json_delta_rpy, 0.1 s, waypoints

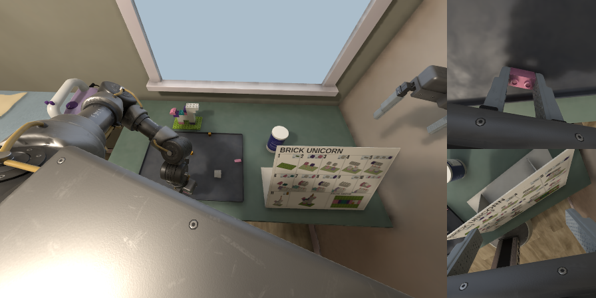R 543 -287 427, 0 0 -100, 0 -100 0, 110. L 255 266 22, 0 0 -100, 0 -100 0, 30. Head 23 58. Camera 113 27 736, 48 20 -85, 39 -92 0

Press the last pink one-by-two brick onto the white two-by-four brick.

{"right": {"position": {"x": -0.2, "y": -0.2, "z": -0.8}}, "left": {"position": {"x": 2.0, "y": 0.8, "z": 16.9}, "grip": 0.23}, "head": {"pan": -0.7, "tilt": 0.0}}
